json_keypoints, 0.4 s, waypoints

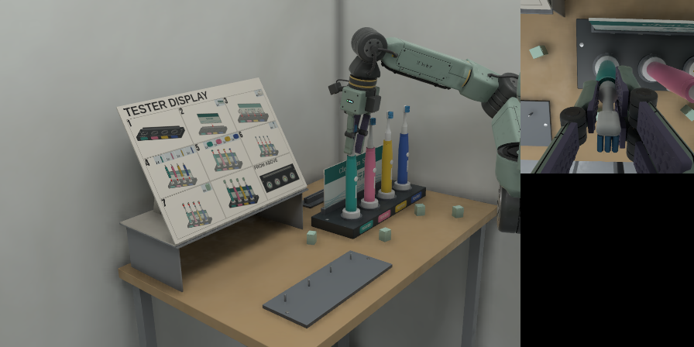R 662 -55 1066, 17 0 -98, 2 -100 0, 14. Base. Camera -83 1053 1442, 66 -69 -31, -73 -68 -4
{"arm": {"points": [640.7, -54.8, 1184.4, 661.1, -37.7, 1066.2, 661.9, -71.4, 1066.3]}, "base": [0.0, 0.0, 0.000]}

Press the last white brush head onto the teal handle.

{"arm": {"points": [640.8, -54.8, 1183.4, 660.9, -26.6, 1065.2, 662.2, -82.5, 1065.3]}}
